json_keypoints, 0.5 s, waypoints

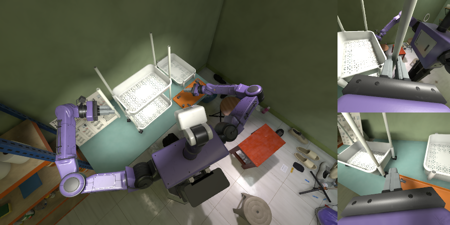R 557 -292 195, 63 63 -45, 71 -70 0, 0. L 439 259 535, -22 -91 -34, -97 23 0, 13. Base. Camera -36 136 1259, 40 -18 -90, -45 -89 -2
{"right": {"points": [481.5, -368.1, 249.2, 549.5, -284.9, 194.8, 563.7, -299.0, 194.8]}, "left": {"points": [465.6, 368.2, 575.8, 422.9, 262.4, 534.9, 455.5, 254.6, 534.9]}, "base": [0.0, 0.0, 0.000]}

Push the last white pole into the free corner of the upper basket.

{"right": {"points": [482.1, -368.7, 249.3, 549.4, -285.0, 194.9, 563.7, -298.9, 194.9]}, "left": {"points": [492.0, 326.7, 563.7, 455.3, 219.6, 522.7, 475.2, 214.7, 522.8]}, "base": [-0.1, 0.0, 0.000]}
